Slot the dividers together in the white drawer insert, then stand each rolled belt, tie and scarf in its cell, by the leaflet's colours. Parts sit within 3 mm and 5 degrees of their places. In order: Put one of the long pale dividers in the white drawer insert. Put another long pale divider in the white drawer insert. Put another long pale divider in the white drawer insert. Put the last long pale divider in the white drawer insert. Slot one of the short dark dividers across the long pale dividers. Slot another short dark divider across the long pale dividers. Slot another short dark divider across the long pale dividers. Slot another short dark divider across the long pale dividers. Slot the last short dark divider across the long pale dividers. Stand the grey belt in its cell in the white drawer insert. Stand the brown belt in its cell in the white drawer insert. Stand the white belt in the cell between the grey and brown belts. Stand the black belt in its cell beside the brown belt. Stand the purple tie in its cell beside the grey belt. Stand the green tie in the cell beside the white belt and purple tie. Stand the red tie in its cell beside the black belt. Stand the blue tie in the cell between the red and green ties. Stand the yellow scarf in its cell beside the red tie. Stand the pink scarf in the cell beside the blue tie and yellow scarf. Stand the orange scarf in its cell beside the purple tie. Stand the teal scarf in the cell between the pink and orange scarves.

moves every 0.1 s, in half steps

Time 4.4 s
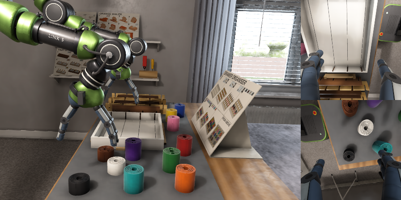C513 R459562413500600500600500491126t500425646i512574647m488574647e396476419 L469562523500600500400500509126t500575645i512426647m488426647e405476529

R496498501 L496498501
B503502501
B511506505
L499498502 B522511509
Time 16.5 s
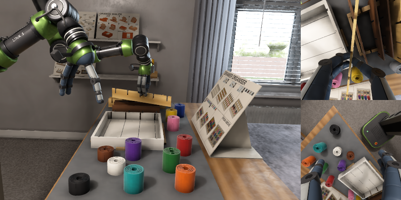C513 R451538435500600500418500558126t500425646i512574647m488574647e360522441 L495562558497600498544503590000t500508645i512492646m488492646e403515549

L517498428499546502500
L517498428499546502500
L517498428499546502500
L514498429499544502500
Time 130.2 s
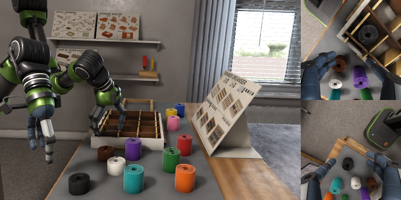C513 R436564397499600500440500580073t500455646i512544646m488544646e362556443 L466575464500600500579500561072t500545645i512456646m488456647e397545518

L501518401498484499500
L499526430
L498528457498494499500
L498524480
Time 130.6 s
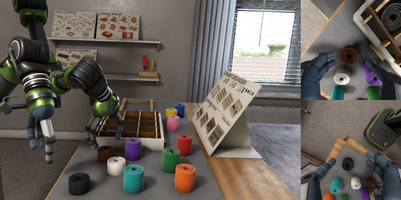C513 R436564397499600500440500580073t500455646i512544646m488544646e362556443 L466580452500600500575500566072t500545645i512456646m488456647e400538508

L498516493498498499500
L498508499
hold
hold
hold
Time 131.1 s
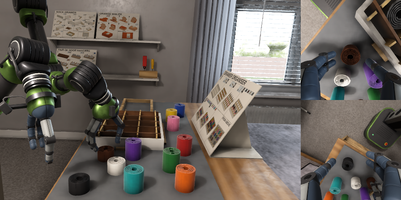C513 R436564397499600500440500580073t500455646i512544646m488544646e362556443 L466582451500600500575500566072t500545645i512456646m488456647e400538507

L499510502t500494501i500505500m500505500
L499522502
L499528502t500495500i500505500m500505500
L497526501t500495500i500505500m500505500
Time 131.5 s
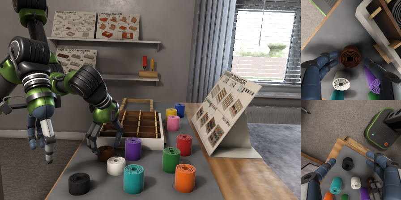C513 R436564397499600500440500580073t500455646i512544646m488544646e362556443 L466586451500600500575500566061t500539646i512461647m488461647e400538507

L497516501t500495500i500505500m500505500
Lt500495500i500505500m500505500
Lt500495500i500505500m500505500
Lt500499500i500505500m500505500
Li500501500m500501500
